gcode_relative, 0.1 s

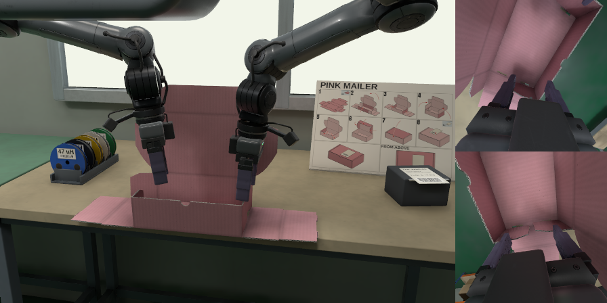R 416 -115 936, 1 9 -100, 100 2 1, 88. L 381 74 965, -1 -15 -99, -94 -33 6, 63. Base. Camera -471 -266 1285, 94 21 -28, 21 -98 0

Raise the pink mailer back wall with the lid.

T1 G91 G1 X0.0 Y0.0 Z0.0 A0.0 B0.0 C0.0 S89.0
T2 G91 G1 X2.0 Y22.9 Z0.9 A-2.5 B1.2 C6.1 S46.0
